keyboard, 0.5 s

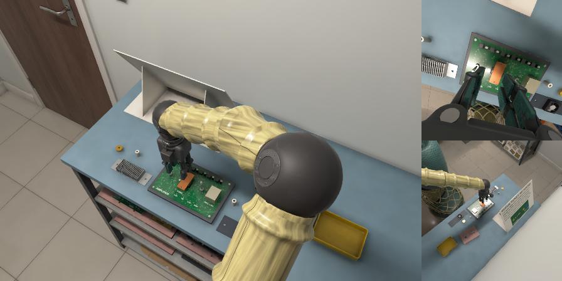R -122 895 587, 0 100 0, 89 0 -46, 39. Base. Camera 997, -2 79 61, 100 3 0

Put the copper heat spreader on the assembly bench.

> d13 f5 s4 e3
